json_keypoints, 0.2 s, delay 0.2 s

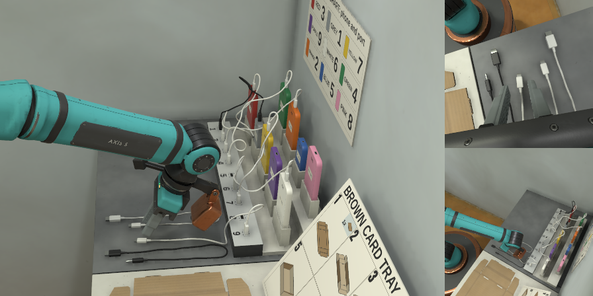R 548 -67 51, -36 28 -89, 62 78 0, 30. Base. Camera -73 -940 976, 57 60 -56, 74 -67 3
{"arm": {"points": [590.9, -101.0, 158.0, 532.6, -86.7, 51.2, 563.7, -47.7, 51.1]}, "base": [0.0, 0.0, 0.000]}

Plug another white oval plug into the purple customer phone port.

{"arm": {"points": [587.4, -101.9, 152.4, 530.8, -83.6, 45.8, 560.0, -49.5, 45.6]}}
